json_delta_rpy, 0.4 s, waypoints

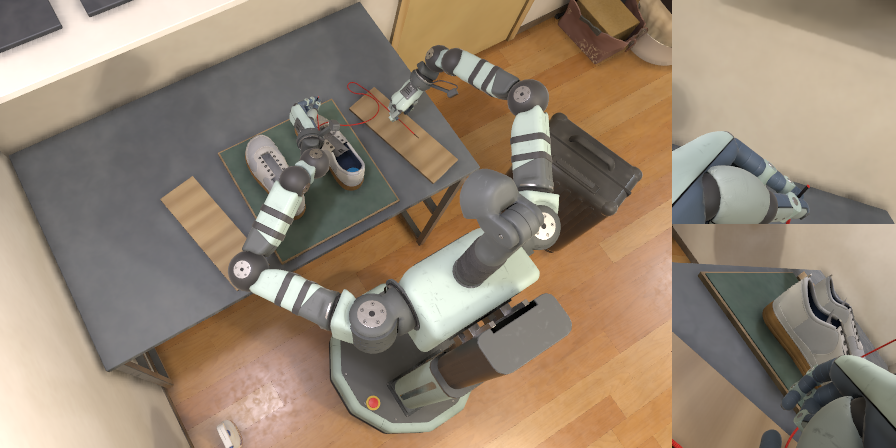R 552 -224 838, -1 5 -100, -10 99 5, 12, tips 14 22 90, 14 57 92, 6 36 63, -8 34 56. L 618 23 1019, 44 -82 -37, -89 -45 -6, 0, tips 11 -35 106, 14 -45 106, 5 -37 55, -8 -36 49. Base. Camera -35 455 2260, 26 -23 -94, -52 -85 6

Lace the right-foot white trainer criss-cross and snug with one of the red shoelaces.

{"right": {"position": {"x": -16.6, "y": -23.8, "z": -14.6}, "rotation": {"roll": -2.6, "pitch": -0.3, "yaw": 3.6}, "grip": 0.15, "thumb": {"thumb_x": -0.8, "thumb_y": -0.4, "thumb_z": 0.4}, "index": {"index_x": 0.0, "index_y": 0.2, "index_z": 0.0}, "middle": {"middle_x": 0.0, "middle_y": 0.0, "middle_z": 0.1}, "ring": {"ring_x": 0.0, "ring_y": -0.1, "ring_z": -0.5}}, "left": {"position": {"x": 1.6, "y": 10.3, "z": 55.3}, "rotation": {"roll": -6.4, "pitch": -0.2, "yaw": 3.6}, "thumb": {"thumb_x": 2.1, "thumb_y": -12.3, "thumb_z": -3.8}, "index": {"index_x": 1.7, "index_y": 10.2, "index_z": -3.2}, "middle": {"middle_x": 0.0, "middle_y": -1.0, "middle_z": -1.0}, "ring": {"ring_x": 0.0, "ring_y": 0.0, "ring_z": -1.0}}, "base": {"forward": -0.1, "left": 0.0, "turn_left": 0.0}}
